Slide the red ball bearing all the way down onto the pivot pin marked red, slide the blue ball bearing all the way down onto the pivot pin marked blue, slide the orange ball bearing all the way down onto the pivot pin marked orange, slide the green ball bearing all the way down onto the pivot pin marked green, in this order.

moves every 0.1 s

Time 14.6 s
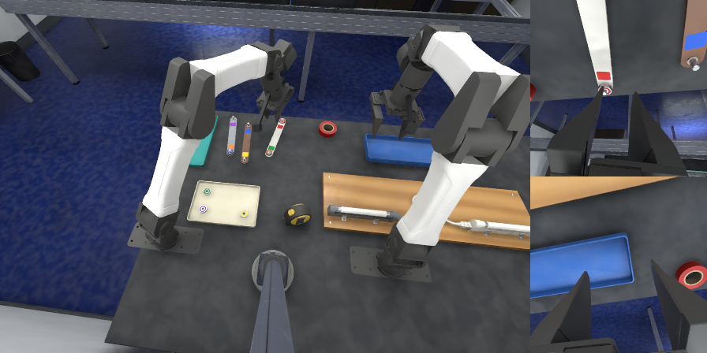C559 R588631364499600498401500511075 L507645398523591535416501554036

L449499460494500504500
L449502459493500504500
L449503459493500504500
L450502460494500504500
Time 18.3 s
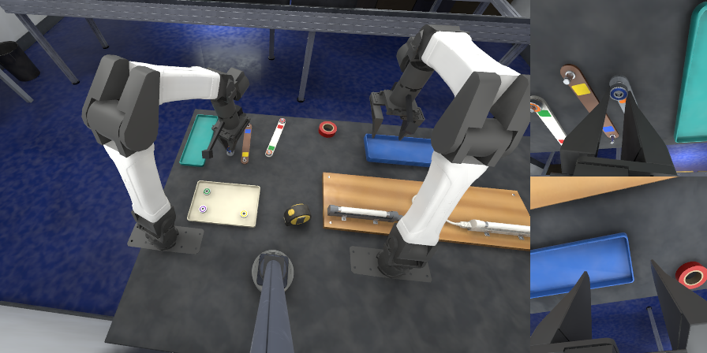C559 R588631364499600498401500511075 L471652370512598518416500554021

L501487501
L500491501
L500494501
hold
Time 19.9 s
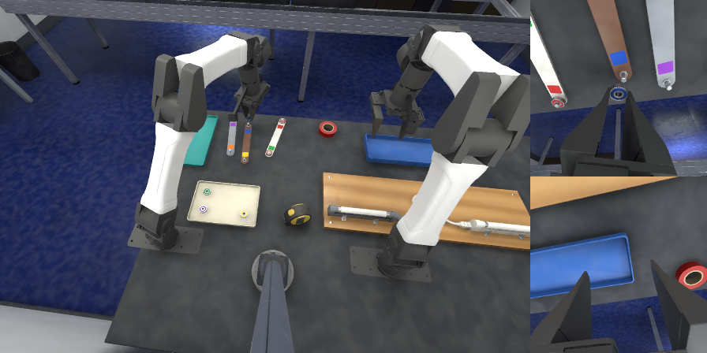C559 R588631364499600498401500511075 L486646400511597522415498552021

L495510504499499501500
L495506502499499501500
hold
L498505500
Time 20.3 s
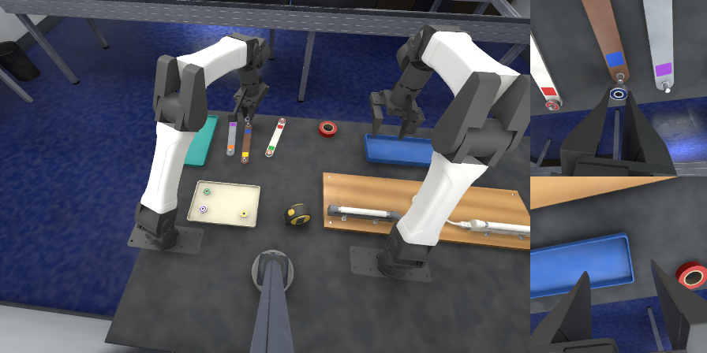C559 R588631364499600498401500511075 L485648400510597521414498551021

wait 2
L498501501501500500500
L498499501503500499500
L498499500504500498500
L498497500505500497500
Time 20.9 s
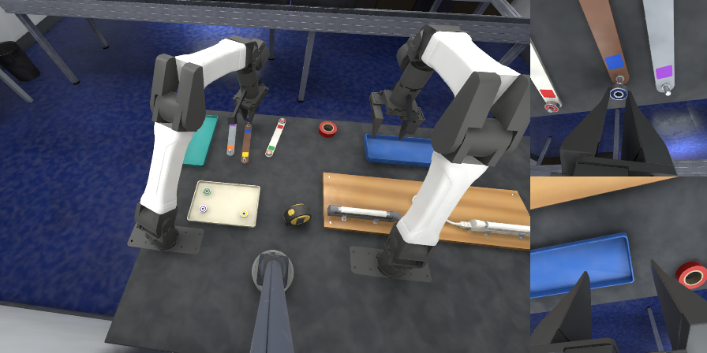C559 R588631364499600498401500511075 L485648400512597523414498551021

L498497502506500497500
L499497502506500497500
L500499501
hold
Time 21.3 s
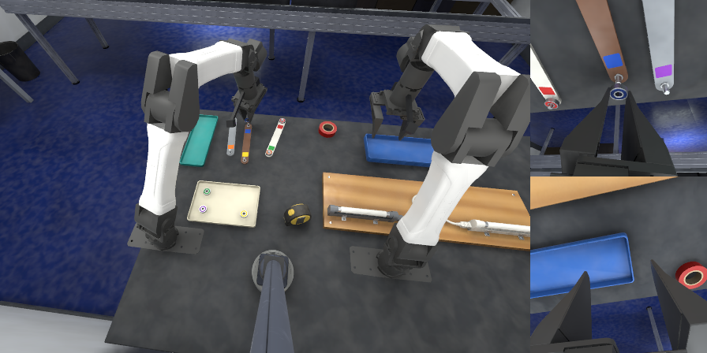C559 R588631364499600498401500511075 L484648400514595528414498551021

hold
hold
L502502499500501500500
L504506498
L503508499
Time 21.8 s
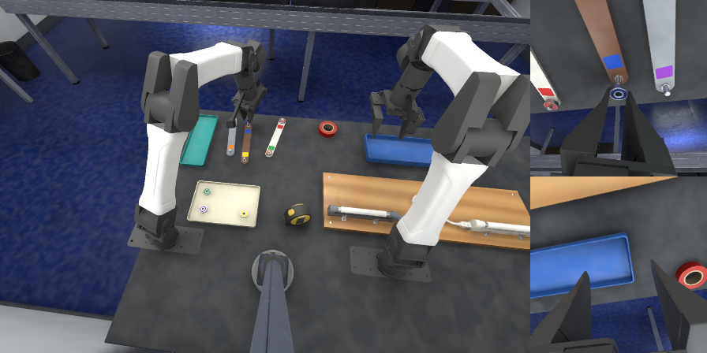C559 R588631364499600498401500511075 L485649400514595528414497552021

L502509499
L502508499
L502508499
L500506500500500500500
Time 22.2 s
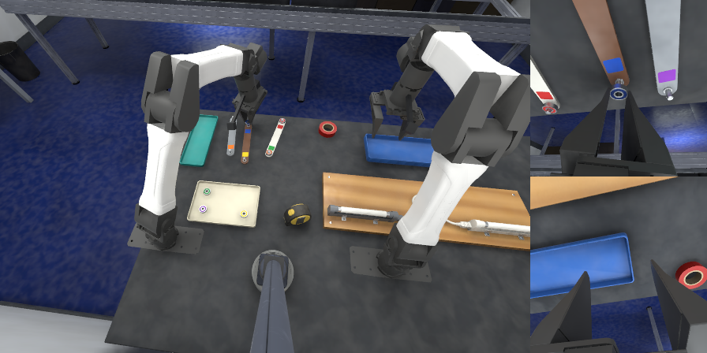C559 R588631364499600498401500511075 L485651400514595528414497552021

L498506501500500499500
L499510500
L499513500
L499511500499499500500
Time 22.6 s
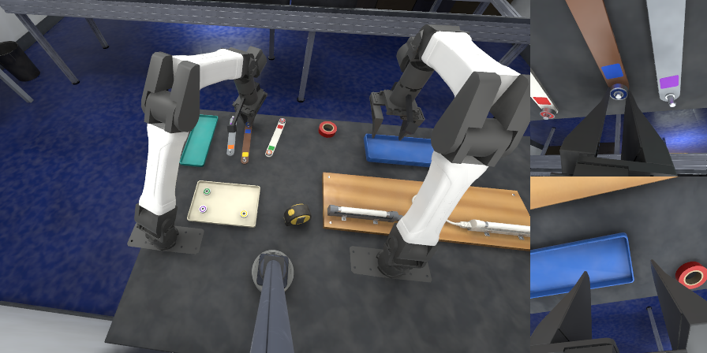C559 R588631364499600498401500511075 L485654400515595529414498552021

hold
hold
L500504500499500500515
hold
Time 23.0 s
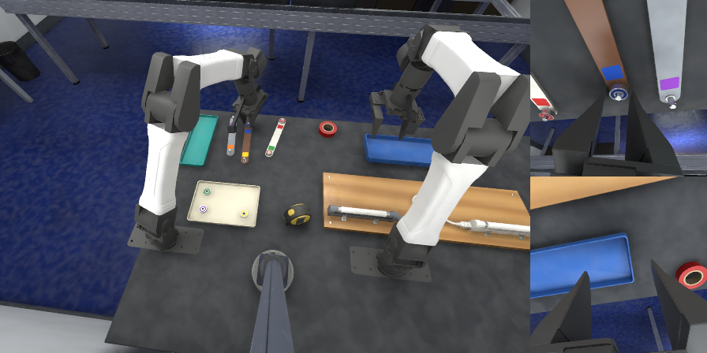C559 R589631364499600498401500511075 L485654400515595528414498552036

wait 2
L499502500
L500494501500500500500
L501485500
L507479493499503500500
